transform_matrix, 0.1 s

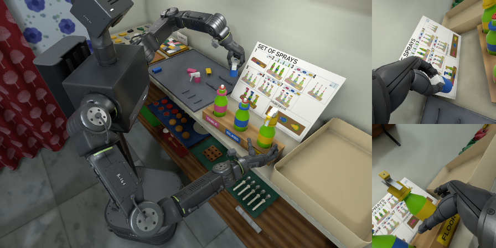R 597 -13 925, 19 98 0, 98 -19 0, 81, tips 12 -11 103, 18 88 105, 3 90 105, -11 90 102, -23 87 86. L 466 335 1039, 1 1 -100, -100 -1 -1, 15, tips 13 -24 104, 21 -51 105, 6 -52 105, -9 -35 47, -18 -35 42. Base. Camera 449 -578 1569, -17 68 -71, 98 20 -4
right matrix: 0.002 0.981 0.195 0.597 0.002 -0.195 0.981 -0.013 1.000 -0.001 -0.002 0.925; gripper: 0.081; thumb: 0.012 -0.011 0.103; index: 0.018 0.088 0.105; middle: 0.003 0.090 0.105; ring: -0.011 0.090 0.102; little: -0.023 0.087 0.086
left matrix: 0.009 -1.000 0.013 0.466 -1.000 -0.009 0.010 0.335 -0.010 -0.013 -1.000 1.039; gripper: 0.015; thumb: 0.013 -0.024 0.104; index: 0.021 -0.051 0.105; middle: 0.006 -0.052 0.105; ring: -0.009 -0.035 0.047; little: -0.018 -0.035 0.042
base: 0.000 0.000 0.000

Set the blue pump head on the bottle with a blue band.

right matrix: 0.000 0.981 0.193 0.559 -0.001 -0.193 0.981 -0.001 1.000 -0.001 0.001 0.926; thumb: 0.013 -0.012 0.103; index: 0.018 0.089 0.105; middle: 0.003 0.090 0.106; ring: -0.010 0.091 0.102; little: -0.024 0.088 0.086
left matrix: -0.165 -0.986 0.005 0.479 -0.986 0.165 0.008 0.272 -0.009 -0.003 -1.000 1.059; gripper: 0.001; thumb: 0.016 -0.048 0.095; index: 0.018 -0.039 0.101; middle: 0.005 -0.042 0.100; ring: -0.009 -0.036 0.047; little: -0.018 -0.036 0.042
